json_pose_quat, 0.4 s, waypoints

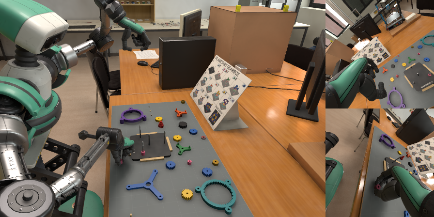R 362 -84 759, 0 0 -100, 35 94 0, 10, tips 15 32 125, 24 57 126, 6 58 126, -10 40 66, -21 39 59. L 456 130 1129, 0 0 -100, -100 0 0, 19, tips 17 -23 106, 17 -70 108, 6 -44 74, -10 -40 66, -22 -38 60. Base. Camera 401 -784 1377, 16 86 -49, 98 -17 2
{"right": {"position": [0.362, -0.084, 0.759], "rotation": [0.001, -0.175, -0.984, 0.002], "gripper": 0.010, "thumb": [0.015, 0.032, 0.125], "index": [0.024, 0.057, 0.126], "middle": [0.006, 0.058, 0.126], "ring": [-0.010, 0.040, 0.066], "little": [-0.021, 0.039, 0.059]}, "left": {"position": [0.456, 0.130, 1.129], "rotation": [0.002, 0.707, -0.707, -0.001], "gripper": 0.019, "thumb": [0.017, -0.023, 0.106], "index": [0.017, -0.070, 0.108], "middle": [0.006, -0.044, 0.074], "ring": [-0.010, -0.040, 0.066], "little": [-0.022, -0.038, 0.060]}, "base": [0.000, 0.000, 0.000]}

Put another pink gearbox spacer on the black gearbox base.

{"right": {"position": [0.362, -0.084, 0.763], "gripper": 0.000, "thumb": [0.016, 0.044, 0.121], "index": [0.022, 0.051, 0.124], "middle": [0.006, 0.053, 0.124], "ring": [-0.010, 0.040, 0.063], "little": [-0.021, 0.039, 0.057]}, "left": {"index": [0.017, -0.071, 0.107], "little": [-0.021, -0.038, 0.060]}}
